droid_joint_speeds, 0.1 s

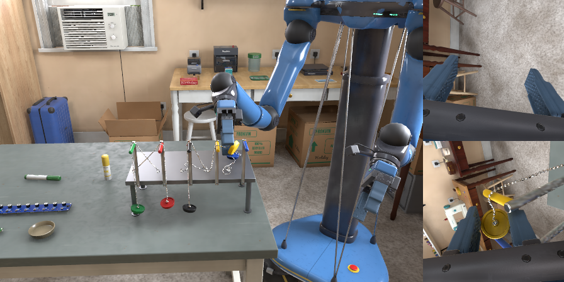R joints 1 32 100 35 -83 -121, 706 -100 260, 64 56 -53, -40 -35 -85, 39. L joints 4 4 122 3 -76 106, 591 239 138, 76 0 -64, -61 -34 -72, 94. Torso joints 583. Camera 1375 388 636, -71 -58 -40, -63 78 0

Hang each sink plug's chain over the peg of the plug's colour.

[0.04, -0.28, -0.14, 0.07, 0.32, -0.27, 0.62, 0.00, 0.00, 0.00, 0.00, 0.00, 0.00, 0.00, 0.000]
